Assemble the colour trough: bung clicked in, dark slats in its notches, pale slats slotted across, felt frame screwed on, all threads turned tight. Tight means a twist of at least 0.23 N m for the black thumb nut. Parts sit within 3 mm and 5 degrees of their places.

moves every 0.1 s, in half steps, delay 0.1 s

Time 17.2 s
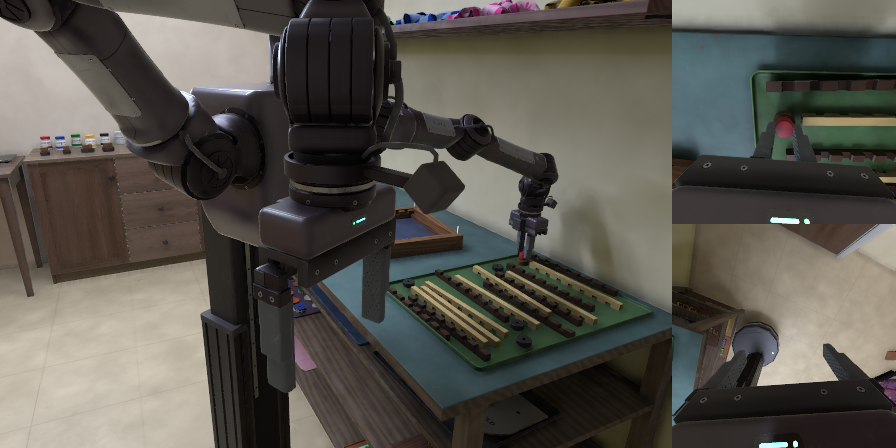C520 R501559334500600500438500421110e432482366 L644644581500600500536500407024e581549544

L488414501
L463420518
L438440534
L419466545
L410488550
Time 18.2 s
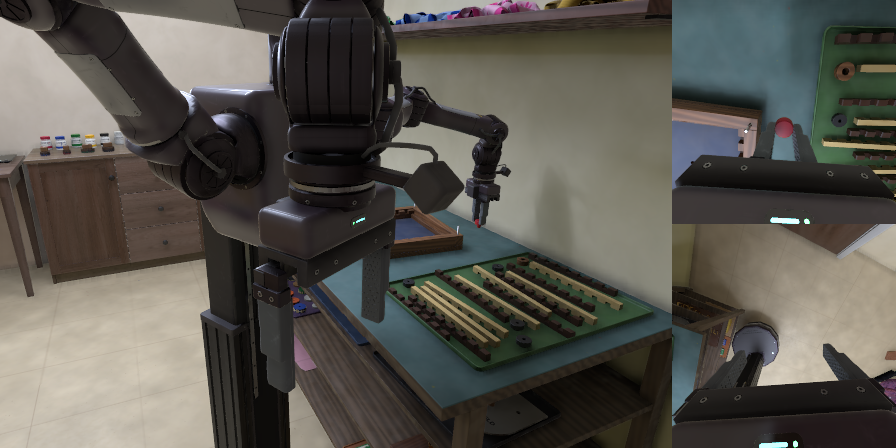C520 R500559334500600500438500421110e432482366 L611626602500600500536500407024e548534574

L410500554
L410500554
L410498554
L410498552
L410498552
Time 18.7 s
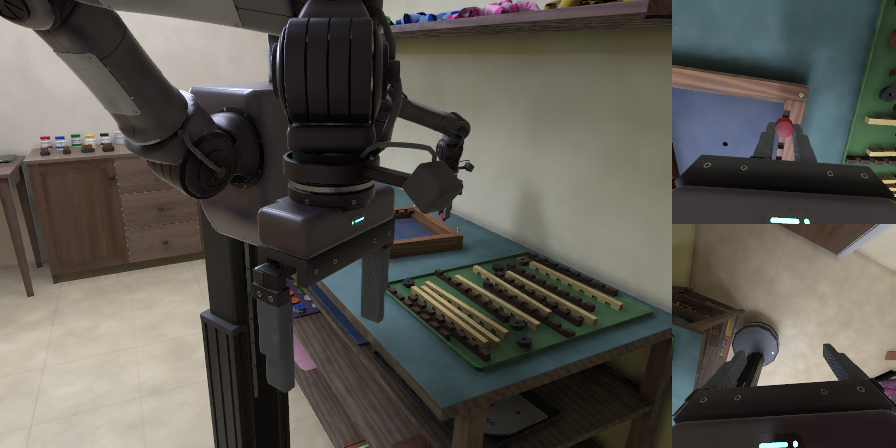C520 R500559334500600500438500421110e432482366 L589626616500600500536500407024e530530578

L410498554
L410498556
L410500554
L414506552
L429526543
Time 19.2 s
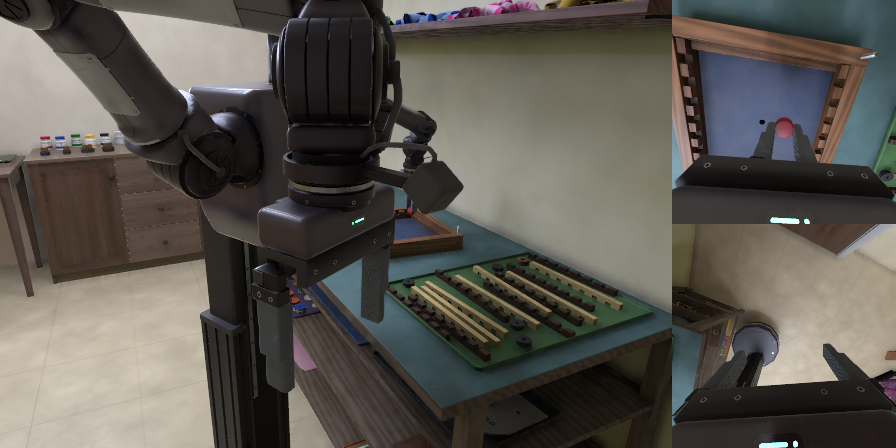C520 R500559334500600500438500421110e432482366 L562626632500600500536500407024e519527579

L446546532e494538506
L471548516e500542504
L490538505500500500500
L498520500
hold
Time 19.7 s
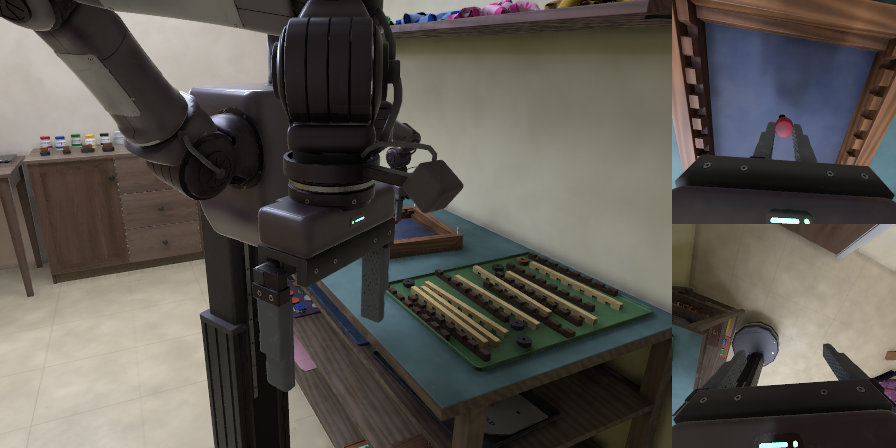C520 R500559334500600500438500421110e433482366 L553637638500600500536500407024e518535580

L496498498
hold
L496500500
L494514500
L490526499
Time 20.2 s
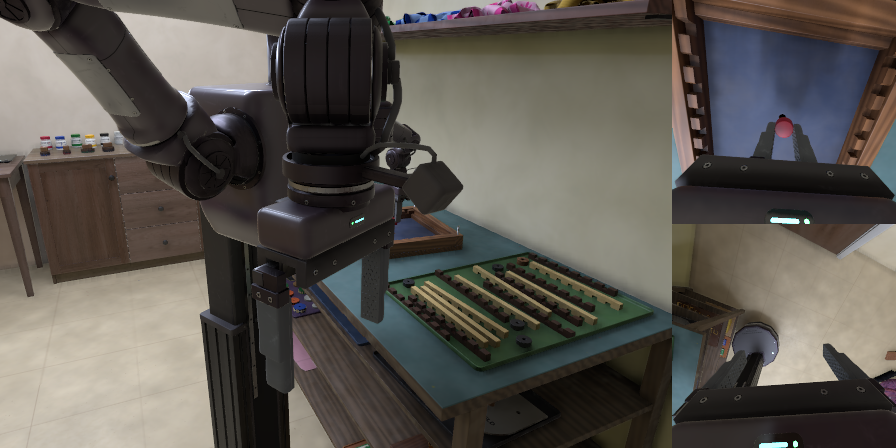C520 R500559334500600500438500421110e433482366 L552637638500600500536500407024e518536580

L490528501
L490524501
L494516500
L496512500
L498510500
